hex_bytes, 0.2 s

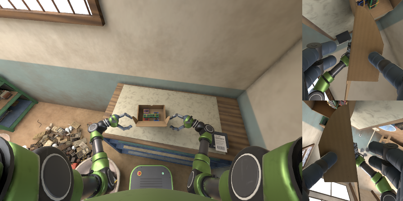R 152 801 341, -92 37 10, 11 50 -86, 44, tips 0 -31 146, 12 30 147, -12 30 147. L -153 801 345, 93 37 8, 13 -50 85, 44, tips 0 31 145, 12 -30 146, -12 -30 147. Base. Head 0 56. Camera 1819, 0 83 56, 100 0 0

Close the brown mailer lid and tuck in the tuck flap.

7AE7E489B92F84C86EA4C8008008008008008008008008007BA81489F6CB850782A5B800800800800800800800800800800800800800800
